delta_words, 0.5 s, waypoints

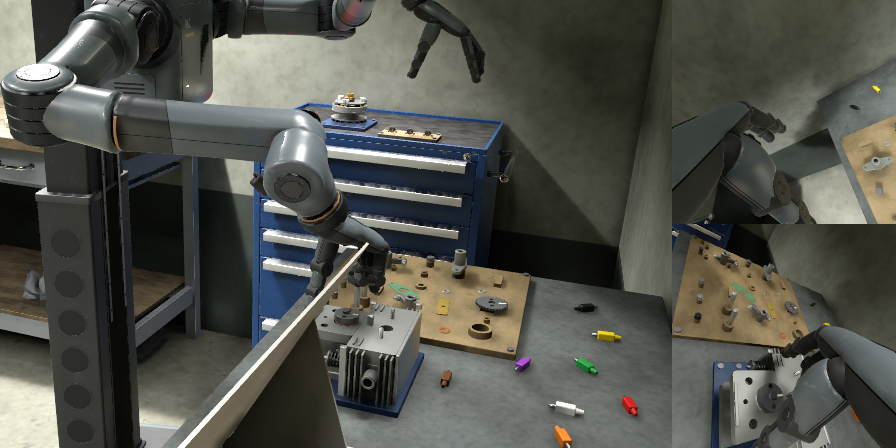R 34 413 925, -1 100 0, 81 1 58, 70, tips 16 -12 122, 29 105 124, 6 44 76, -13 40 66. L 211 159 1391, 0 100 0, -100 0 9, 96, tips 17 13 122, 29 -106 123, 6 -107 125, -18 -107 121. Base. Camera 522, 1 32 95, 100 -4 0

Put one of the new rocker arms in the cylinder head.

R right 2 up 10 away 12 tipright 1 close 11t500511502i499495501m500500498r500500500 L right 0 B500500499
